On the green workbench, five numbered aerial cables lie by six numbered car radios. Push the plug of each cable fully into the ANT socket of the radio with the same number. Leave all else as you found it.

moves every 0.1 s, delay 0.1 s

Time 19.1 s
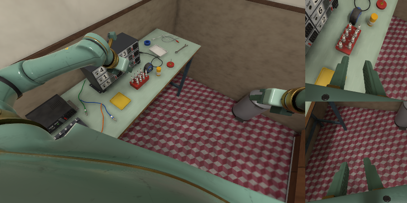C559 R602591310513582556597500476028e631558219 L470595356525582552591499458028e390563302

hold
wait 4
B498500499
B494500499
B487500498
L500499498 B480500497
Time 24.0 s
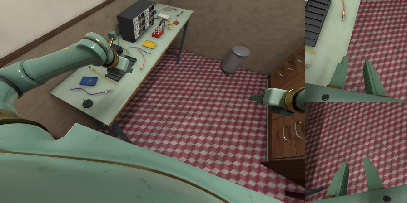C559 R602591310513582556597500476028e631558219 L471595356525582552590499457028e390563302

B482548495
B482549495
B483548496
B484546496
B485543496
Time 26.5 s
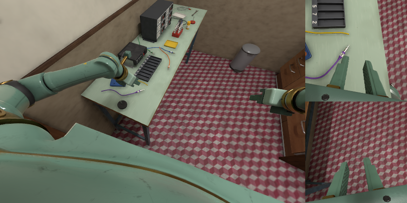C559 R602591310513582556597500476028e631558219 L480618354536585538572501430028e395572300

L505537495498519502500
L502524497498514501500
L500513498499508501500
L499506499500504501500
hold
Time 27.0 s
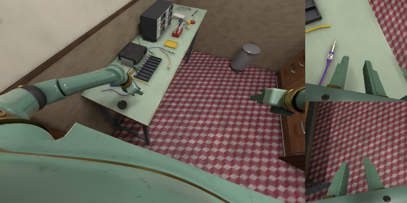C559 R602591310513582556597500476028e631558219 L483635352542588522547500412028e399577301

hold
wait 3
L499500500
hold
hold
hold
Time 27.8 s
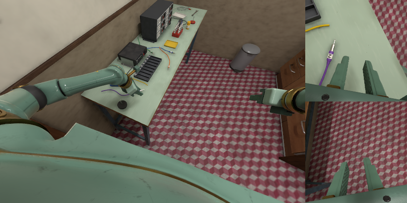C559 R602591310513582556597500476028e631558219 L482636352542588522546500411028e399577300

L497504507
L493510515500501500500
L490516523
L488521527500501499500
L489522525500501499500
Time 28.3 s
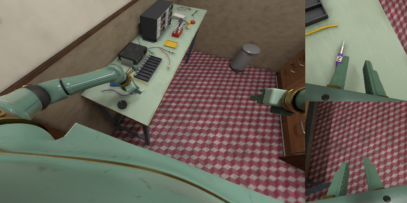C559 R602591310513582556597500476028e631558219 L479641359542588521545500411028e401577301

L491521519500501500500
L495516510
L498511503
L499506500
hold
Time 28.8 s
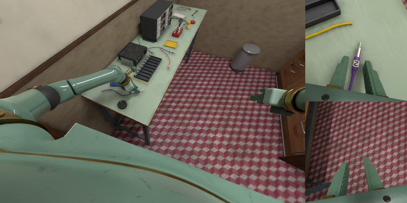C559 R602591310513582556597500476028e631558219 L476650366543588520544499410028e406580303

hold
hold
L499500500
L498502499
L498504498500501500500
L498504498
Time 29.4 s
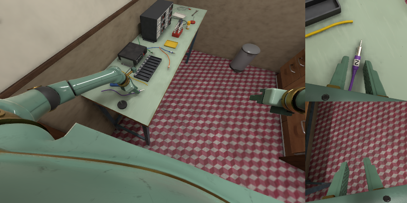C559 R602591310513582556597500476028e631558219 L475651365542588520544500410028e406581302

L499503499
L500503500501500500500
L501502500
L502501500
L503501501
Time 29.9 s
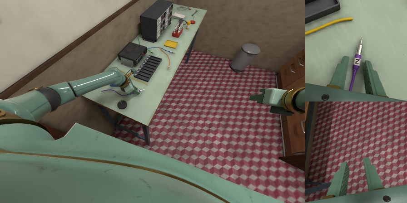C559 R602591310513582556597500476028e631558219 L475653365542588521543500410028e406581302

L503502501
L503502501
L500500500
hold
hold
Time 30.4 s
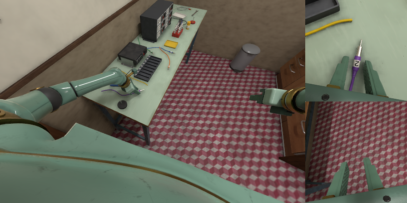C559 R602591310513582556597500476028e631558219 L476653366542588521543500410028e407582302

hold
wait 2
L500500500500500500487
hold
hold
L500500499
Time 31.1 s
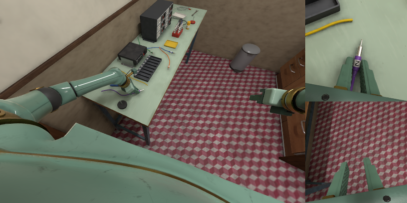C559 R602591310513582556597500476028e631558219 L476653366542588521543500410015e407582302

L500500499500500500485
hold
hold
hold
L500499500
L500496500
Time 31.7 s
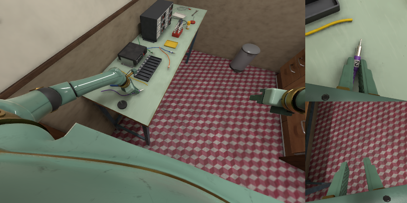C559 R602591310513582556597500476028e631558219 L476653365542588521543500410010e407582302

L500490500
L500480500
L500470500
L499458500
L500451500
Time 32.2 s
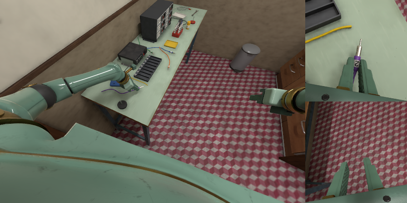C559 R602591310513582556597500476028e631558219 L476643365542588521543501410010e404579303

L500448500
L500449500499501500500
L500455500
L500464500
L500480500
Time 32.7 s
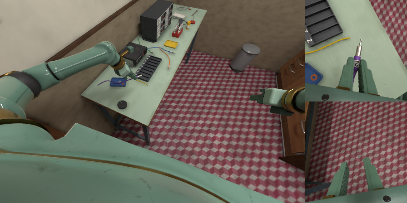C559 R602591310513582556597500476028e631558219 L476618366542588520543500410010e398568306

hold
hold
hold
hold
L500499499
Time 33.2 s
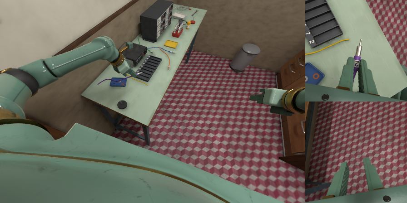C559 R602591310513582556597500476028e631558219 L476614366543588520543500410010e397566307

hold
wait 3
L499496498500496500500
L497492496500492500500
L495486492500485501500
L493480489500479501500
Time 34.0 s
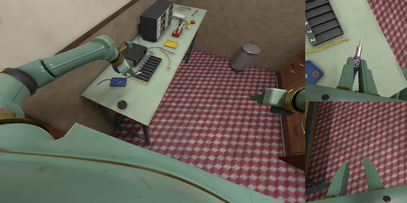C559 R602591310513582556597500476028e631558218 L475613365541588523548500412010e396565307

L492476487500475500500
L491475487500474500500
L491476487500474501500
L492478488500476501500
L494484490500482500500
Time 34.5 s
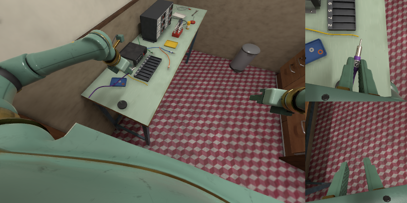C559 R602591310513582556597500476028e631558219 L471601358527588539581500441010e391559305

L496490494500489500500
L498495497499495500500
L500498499499498500500
hold
hold
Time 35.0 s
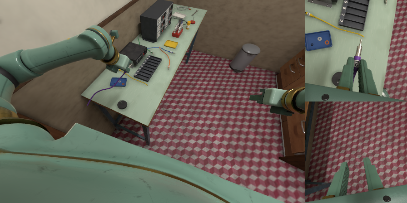C559 R602591310513582556597500476028e631558219 L469596355520588543591500458010e391557306

hold
hold
L500500499
hold
L500500499
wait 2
B500498502
B501493509
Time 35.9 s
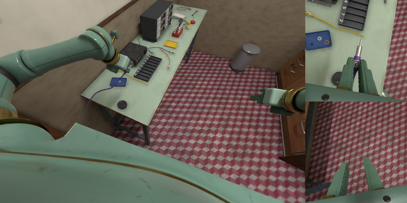C559 R602591310513582556597500476028e631558219 L469596355520588543591500458010e391557306

B502487519
B504479530
B505472539
B507466548
B508460557
